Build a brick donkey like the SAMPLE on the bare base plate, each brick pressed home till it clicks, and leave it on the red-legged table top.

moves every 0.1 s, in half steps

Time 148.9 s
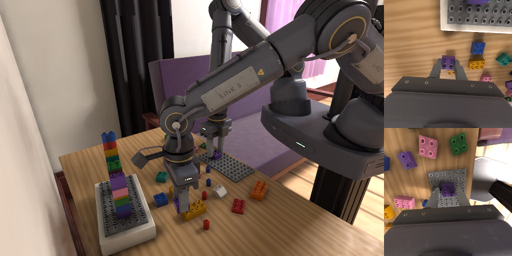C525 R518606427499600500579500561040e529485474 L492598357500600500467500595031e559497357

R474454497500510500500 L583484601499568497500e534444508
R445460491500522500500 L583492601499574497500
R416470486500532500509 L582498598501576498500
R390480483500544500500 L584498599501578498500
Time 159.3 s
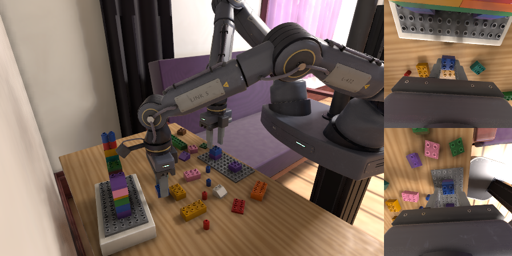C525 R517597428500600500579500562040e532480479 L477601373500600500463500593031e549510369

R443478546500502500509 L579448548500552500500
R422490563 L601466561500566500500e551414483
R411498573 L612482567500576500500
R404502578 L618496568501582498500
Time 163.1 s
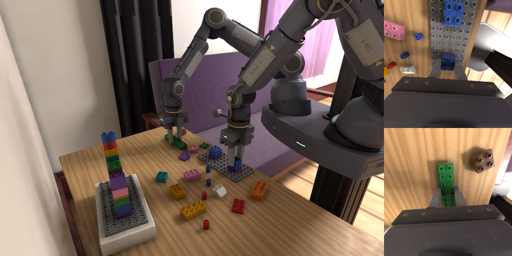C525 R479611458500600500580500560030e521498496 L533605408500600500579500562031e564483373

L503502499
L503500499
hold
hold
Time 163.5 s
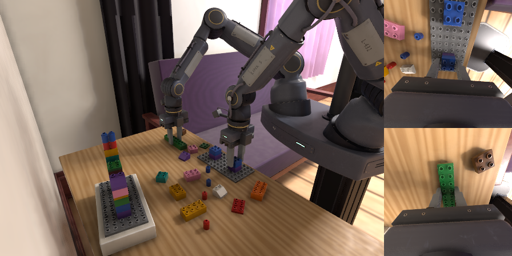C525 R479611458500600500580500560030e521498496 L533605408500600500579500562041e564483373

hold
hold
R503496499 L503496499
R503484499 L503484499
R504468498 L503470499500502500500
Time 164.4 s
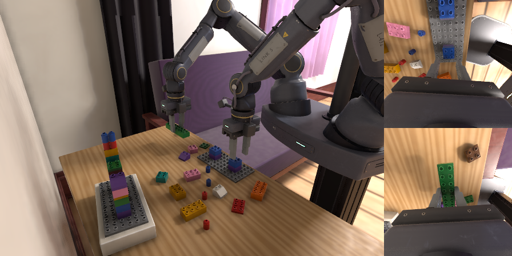C525 R483594454499600500580500560030e527488497 L536595403500600499589500545041e570478367

R569440441 L529492443500566500500
R587462426 L530498441500574500509
R598482414500498500500e515474462 L532502437500580500500e528508431
R602500411 L532506437500580500500
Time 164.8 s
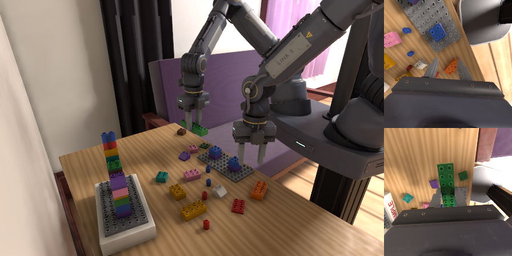C525 R501587438499600500579501561030e534479492 L542595391500600500600500494050e577478354

R601512413 L529510443500572500500
R601516413 L526516451500562500500
R591520423 L522522462500548500500
R574526439 L515526474500534500500
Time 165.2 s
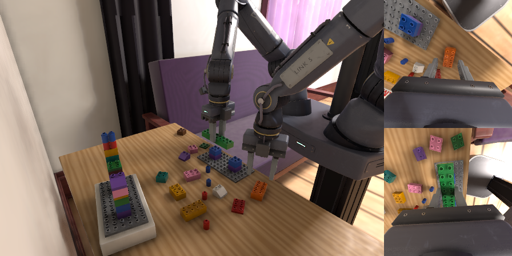C525 R521591422499600500579501561030e534478478 L546599381500600500589500455050e581480345

R548532461 L507522488500518500500
R526534478 L502514497
R511526493 L500506500
R503512499 L502502501
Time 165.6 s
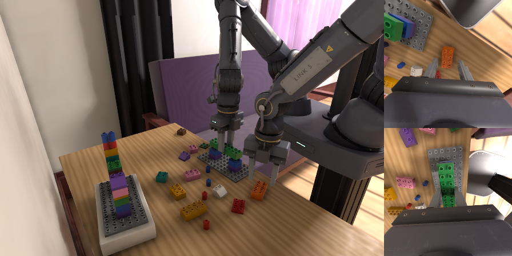C525 R526597417500600500579500561030e533480470 L547602380500600500587500450050e580482343

R501504503
hold
R502500501
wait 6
R499500502
hold
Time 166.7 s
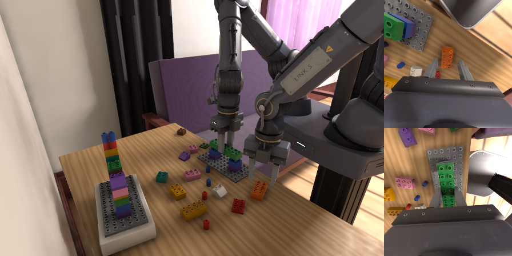C525 R526597417499600500579500561030e533481470 L547602380500600500587500450050e580482344

hold
R502498501
hold
L502500501
R502500501500498500500 L497508501
R502502501 L496518500500502500500
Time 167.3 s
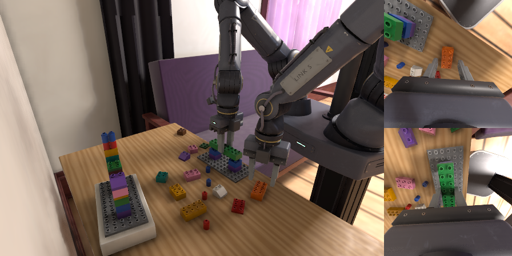C525 R526598418499600500579500561030e533481470 L547602380500600500587500450050e580482344

R501504503 L496532500
R501508503 L500540500
R502510501 L502532501
R502512501 L502520501500500500460
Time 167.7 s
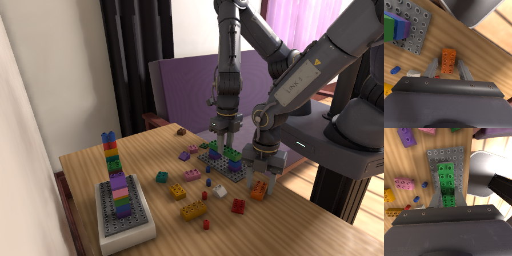C525 R525599418500600500579500562030e532481469 L546609380500600500586500450050e574487344

R502518501 L502510501500500500460
R502528501 L500504500500500500460
R502532501
R502534501 L501500498500500500460
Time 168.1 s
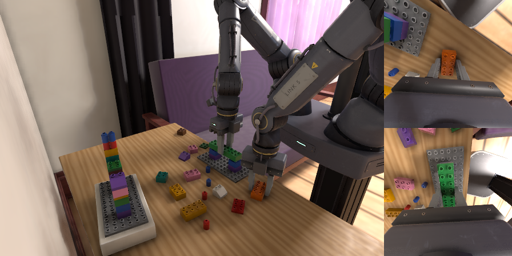C525 R525599418499600500579500562031e532482469 L546611380500600500586500450031e573488344

L501500498500500500469
hold
L500500500
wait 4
R502514501
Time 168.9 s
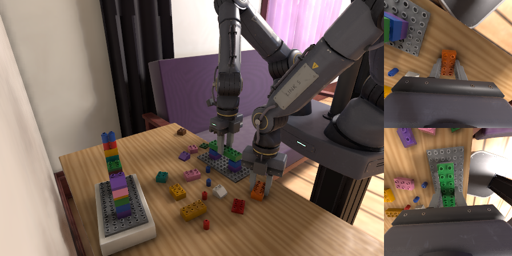C525 R525599418499600500579500562030e532482469 L546611380500600500586500450031e573488344

R502498501
R503494499
hold
R504498500
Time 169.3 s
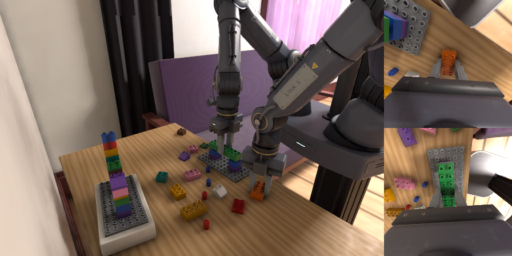C525 R525599417500600500579500562030e532482469 L546611380500600500586500450031e574488344

R503502502
R502508501
R502510501
R502516501
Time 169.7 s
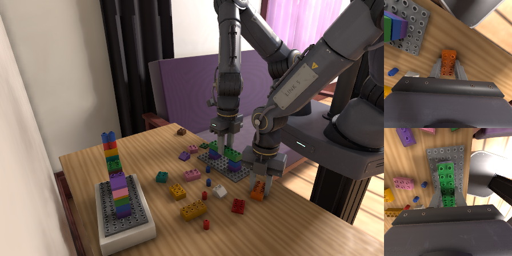C525 R526599418499600500579500562030e532482469 L546611380500600500586500450031e573488344

R502526501
R502528501
R502526501
hold
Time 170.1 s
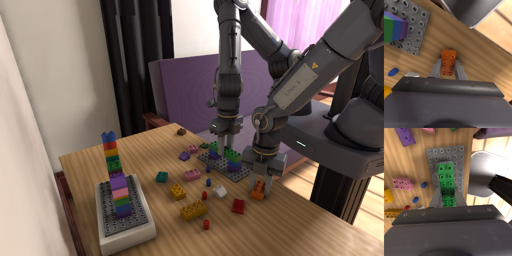C525 R526600417499600500579500562030e532482468 L546611380500600500586500450031e573488344

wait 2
R502514501500500500510
R502504501
R502500501
hold
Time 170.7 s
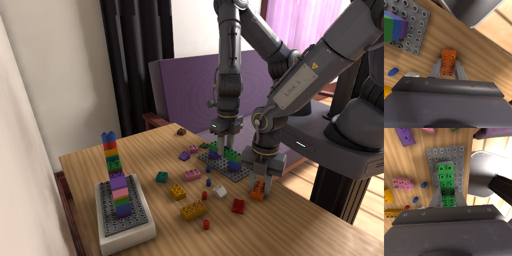C525 R526600417499600500579500562038e532482468 L546611380500600500586500450031e573488344

hold
hold
hold
R502496501 L502498501
R502484501 L502486501
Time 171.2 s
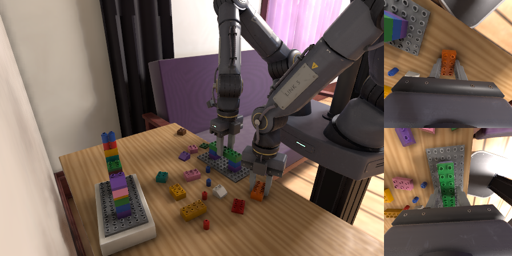C525 R526600417499600500579500562040e532482468 L546611380500600500586500450031e573488344

R501470503 L502470501500498500500
R493456508500502500500 L500448504500488500500
R484452516500504500500 L496430511500476500500
R459462534500508500500 L488418525500462500500
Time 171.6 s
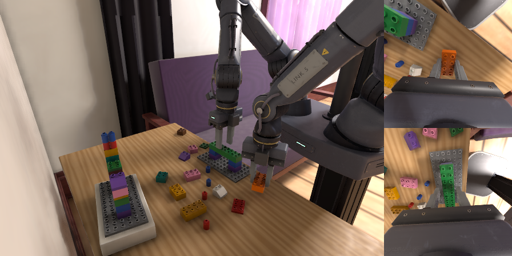C525 R524592419499600500579500561040e535478473 L546601380500600500590500457031e580482344

R438476552500514500500 L480416539500452500500
R413494570500520500500 L469428558500444500500
R400506581500524500500 L460446574500438500500
R397514586498526499500 L452470590500432500500
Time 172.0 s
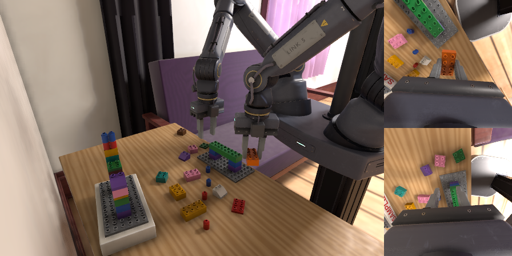C525 R507590432500600500587500550040e533479484 L539586391500600500600500494031e582475352

R401518584500524500500 L447486599500428500500
R411516573500520500500 L444498604500430500500
R425514563500516500500 L442504605500432500500
R445510547500510500500 L449512593500444500500
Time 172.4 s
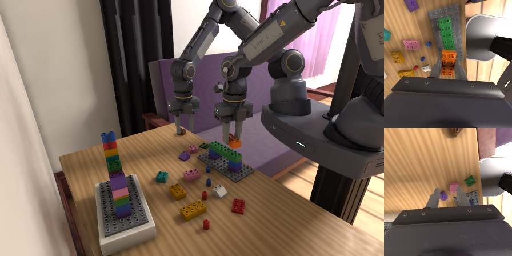C525 R488593447501600500593500537040e529484492 L528585412500600500590500543031e570477369

R465506528501506503500 L459520575502458501500
R484500512 L476528546502474501500
L488530525501486503500e474526522
R503498499500500500500 L496522507e485518505
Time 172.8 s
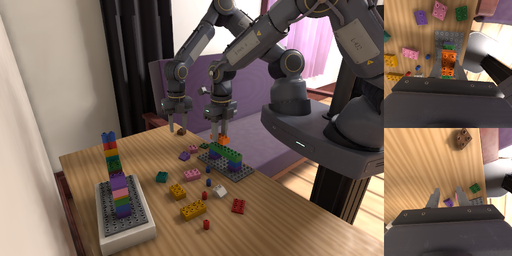C525 R483594451500600500594500534040e528486493 L521590424500600500579500561031e563483379

L500514500
L502506497500500500500
hold
hold
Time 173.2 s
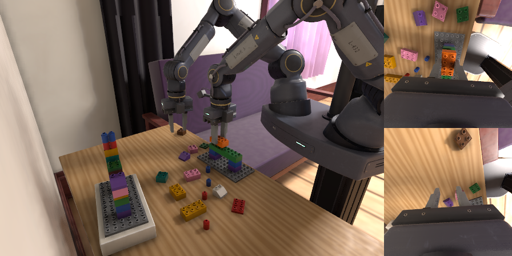C525 R483594451500600500594500534040e528486493 L521593424500600500579500562031e562484379

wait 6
R502498497
hold
hold
hold
R503500499
hold
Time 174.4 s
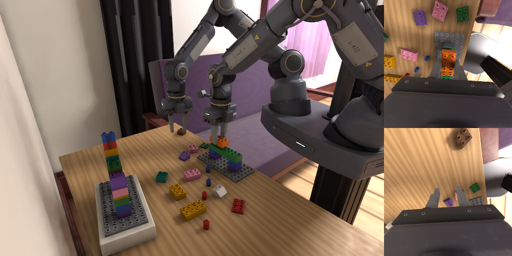C525 R484594451500600500594500534040e528486493 L521593424500600500579500562031e562484379

hold
hold
L502500501
L501500503
L501502503
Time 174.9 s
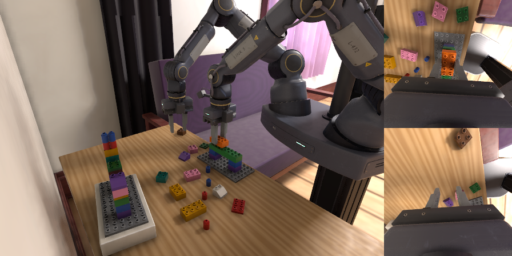C525 R484594451500600500594500534040e528486493 L521593424500600500579500562031e562484379

L502504501
L501504498
L501504498
L503506499
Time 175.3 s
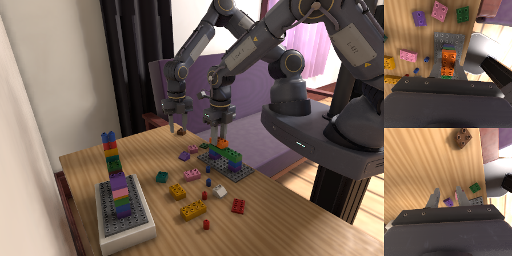C525 R484594451500600500594500534040e528486493 L521594424500600500579500562031e561485380

L503510499
L503516499
L503526499
L503530499
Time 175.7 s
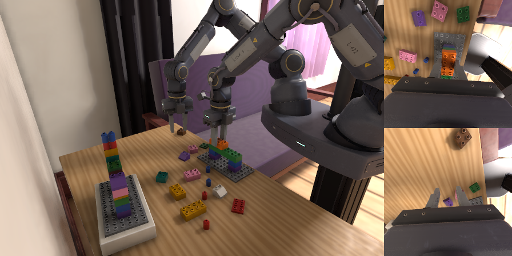C525 R484594451500600500594500534040e528486493 L521595424499600500579501562031e561485380

L503526499
L503526499
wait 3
L503512499500500500510
L503502499
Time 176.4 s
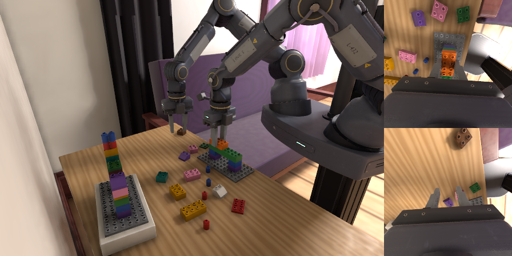C525 R484595451500600500594500534040e528487493 L520595424500600500579500562031e560485380

L503500499
hold
hold
hold
hold
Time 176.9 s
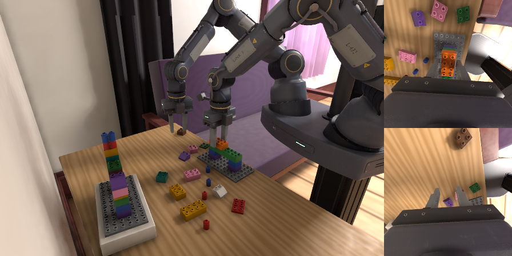C525 R484594451500600500594500534040e528486493 L521595424500600500579500562041e561485380

L503496499
L503486499
L501472498
L500458493500496500500
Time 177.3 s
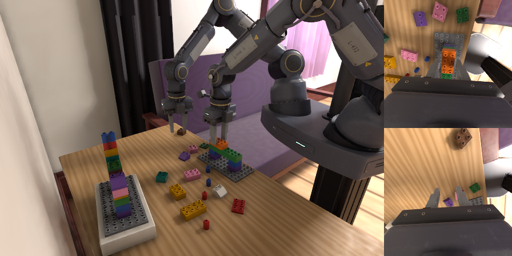C525 R484594451500600500594500534040e528486493 L520592424500600500579500562041e562484380

L497452485500490500500
L488462461500478500500
L479478437500466500509
L469496413500450500500
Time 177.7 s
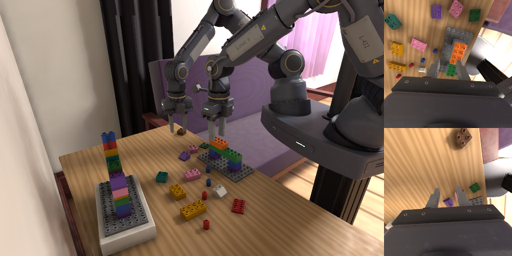C525 R484594451500600500594500534040e528486493 L517585415500600500566500575041e566480375

L466506399500436500500
L467514398500428500500
L466518399500424500500
L465520401500424500500
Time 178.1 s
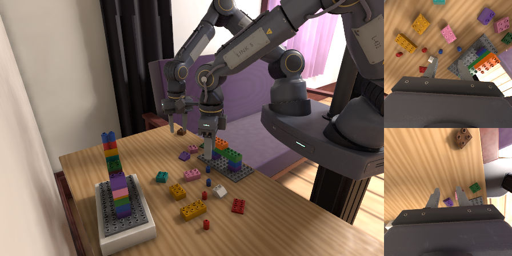C525 R484594451500600500594500534040e528486493 L510588394500600500520500598050e567481369

L466522399500424500500
L466524399500426500500
L465526397500426500500
L469528406499438502500
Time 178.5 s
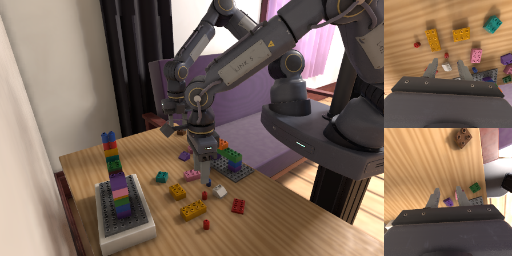C525 R484594451500600500594500534040e528486493 L502594373501600501467500595050e564486364

L472532417499450502500
L481534441499466502500
L490530466500480500500
L496522486
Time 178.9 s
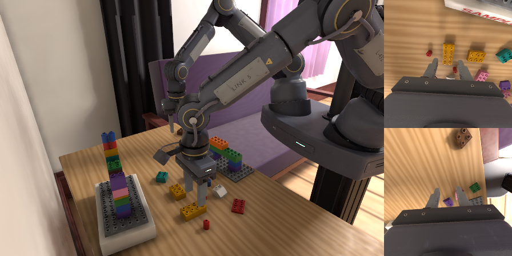C525 R484594451500600500594500534040e528486493 L499600362500600500447500585050e561492360

L500514496
L502506501
hold
hold
L500508500
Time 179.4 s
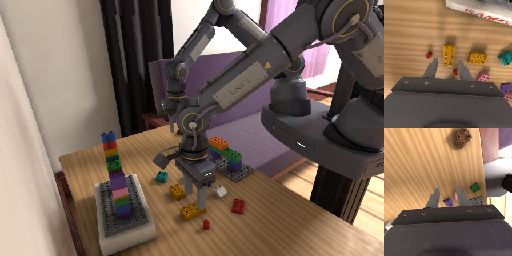C525 R484594451500600500594500534040e528486493 L499602361500600500447500585050e560494360

L498518499
L497532498
L498540499
L502536501
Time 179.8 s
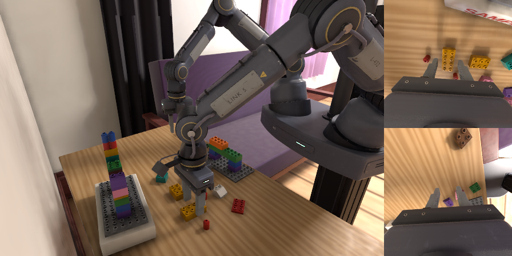C525 R484594451500600500594500534040e528486493 L498608361500600500447500585050e557498360

L502520501499500502460
L503508499499500502460
L503504499500500500460
L503502499500500500460
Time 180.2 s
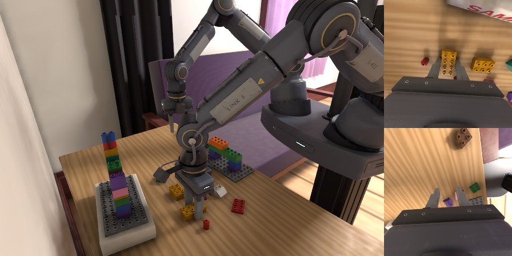C525 R484594451500600500594500534040e528486493 L498611361500600500447500585031e556499360

L502500501500500500469
hold
hold
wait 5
L502486501
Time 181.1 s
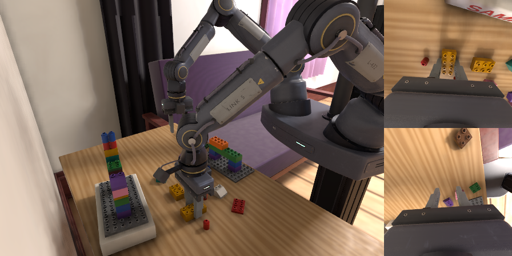C525 R484594451500600500594500534040e528486493 L498611361500600500447500585031e556499360

L503470502500504500500
L515450506500514500500e522468490
L532442516500526500500
L557442529500542500500
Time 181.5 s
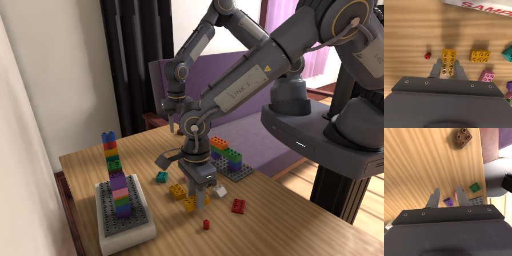C525 R484594451500600500594500534040e528486493 L501603363500600500455500589031e561493359

L581450544500558500500
L592460553500568500500
L591464562501574498500
L580468569501576498500
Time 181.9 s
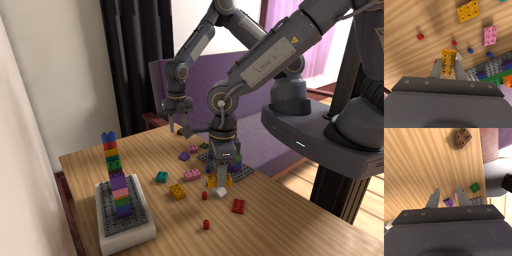C525 R484594451500600500594500534040e528486493 L518594373499600500500500600031e572480359

L567470580501578498500
L551470592500576500500
L536470602500576500500
L525474605500568500500
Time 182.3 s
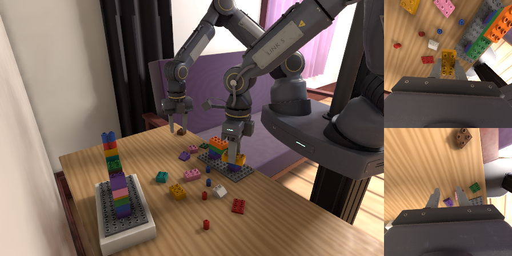C525 R484594451500600500594500534040e528486493 L528588392500600500552500585031e576474362

L518482601501558498500
L515496582501542498500
L511512562500528500500
L507528532500514500500
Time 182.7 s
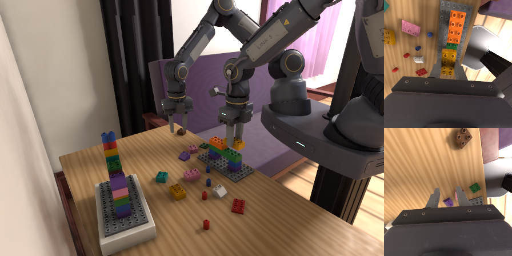C525 R484594451500600500594500534040e528486493 L531587409500600500577500564031e573475369

L503534511500506500500
L502526501
L501514498
L501504498
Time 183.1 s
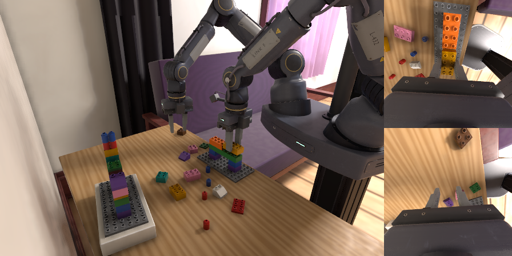C525 R484594451500600500594500534040e528486493 L531592411501600500579500562031e569478371

hold
hold
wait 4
L501500503
L499502506
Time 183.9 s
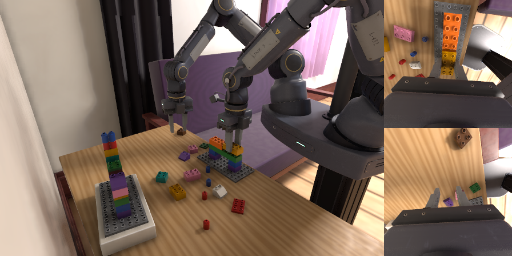C525 R484594451500600500594500534040e528486493 L531593411501600500579500562031e569478371

hold
L500504500
L501504498
L503506499
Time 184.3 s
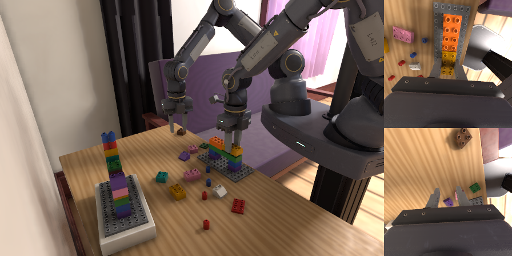C525 R484594451500600500594500534040e528486493 L531594411501600500579500562031e568479372

L502506501
L502510501
L502516501
L503526499
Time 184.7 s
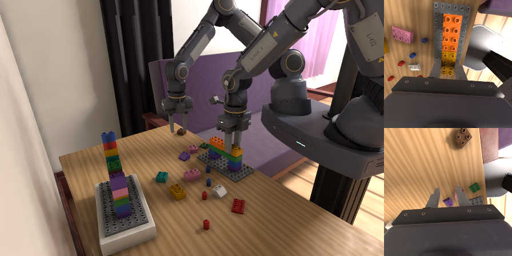C525 R484594451500600500594500534040e528486493 L531595411500600499579500562031e567479372

L503528499
L503526499
hold
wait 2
L503514499500500500510
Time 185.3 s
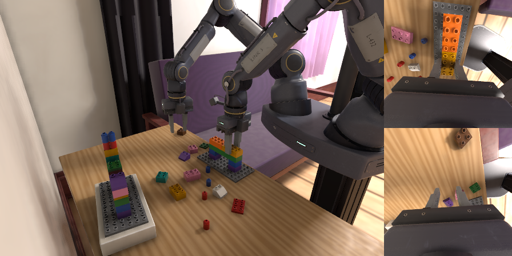C525 R484595451500600500594500534040e527487493 L531595411500600500579500562031e567479372

L503502499
L503500499
hold
hold
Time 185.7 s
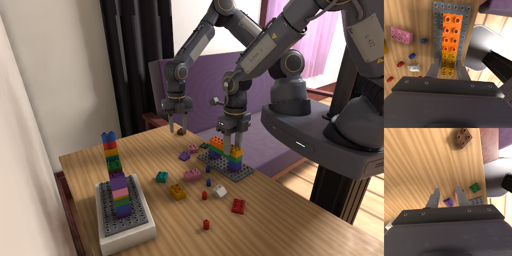C525 R484594451500600500594500534040e528486493 L531595411500600500579500562041e567479372

L503498499500500500500
L501498498
L500496500
L500484500e504500489
L503470499
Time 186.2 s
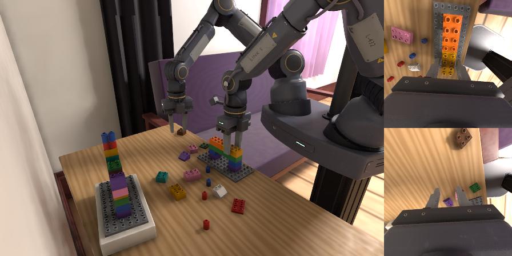C525 R484594451500600500594500534040e528486493 L531594411501600500579500562041e567479372

L502456492500506500500
L502452480500512500500
L500464456500524500500
L498482427500536500509
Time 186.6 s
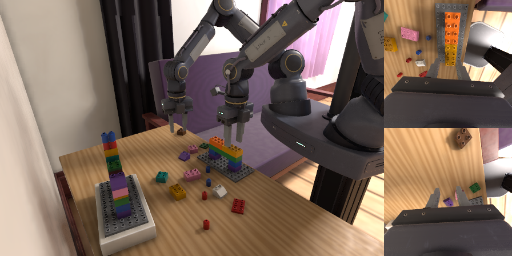C525 R484594451500600500594500534040e528486493 L531586407500600499584500554041e573476366

L498504404500554500500
L499520386500568500500
L498530383502576501500
L497536385502578501500
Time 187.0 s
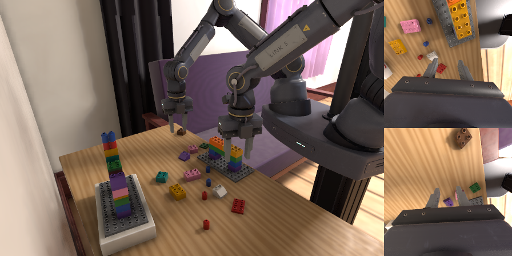C525 R484594451500600500594500534040e528486493 L530589385500600500599500513050e578479351

L498544400499568502500
L500550417499554502500
L500548444500538500500
L501542470500524500500
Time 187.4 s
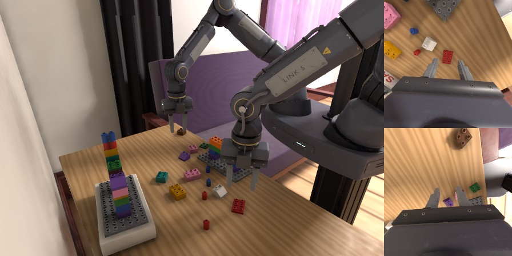C525 R484594450500600500594500534040e528486493 L529599368500600501596500473050e579486340

L502528489
R502498501 L501516498
hold
L502502501
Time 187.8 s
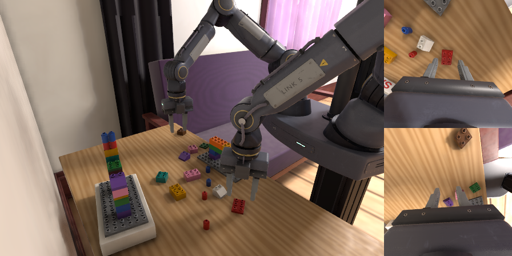C525 R484594451500600500594500534040e528486493 L529603366500600500595500469050e578489339

hold
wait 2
L498508499
L496518500500502500500
L496532500
